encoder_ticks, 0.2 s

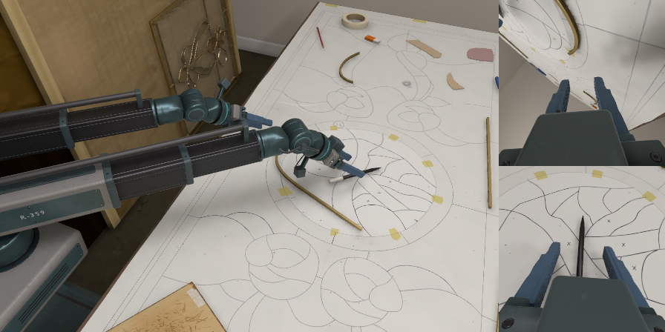R joints 47 142 142 0 -41 0, 641 -805 46, 51 -56 -65, -73 -68 1, 60. L joints -50 153 182 -11 -33 -121, 676 -527 74, 62 -57 -54, 18 77 -61, 34. Torso joints 474. Camera -261 -882 881, 66 28 -70, 39 -92 0
2583,142,142,2043,1586,2049,60,1485,153,182,1924,1673,675,34,474

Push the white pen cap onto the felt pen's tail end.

2583,131,131,2041,1688,2050,60,1485,153,182,1924,1673,675,34,474
